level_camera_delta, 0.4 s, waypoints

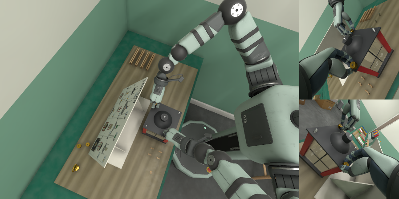R 92 690 267, -2 100 -7, -32 -7 -94, 11, tips 19 26 104, 20 49 104, 4 50 104, -8 36 47. L 154 690 105, -6 100 5, 75 8 -65, 7, tips 3 -30 101, 19 -52 105, 4 -48 104, -9 -36 46. Base. Camera 880, 8 92 38, 100 -8 0

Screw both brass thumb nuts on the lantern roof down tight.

R499500500500500500490t493523490i498490495m500491496r500500500 L502502501500501499493t512482494i499514496m500510495r500500500 B500500500
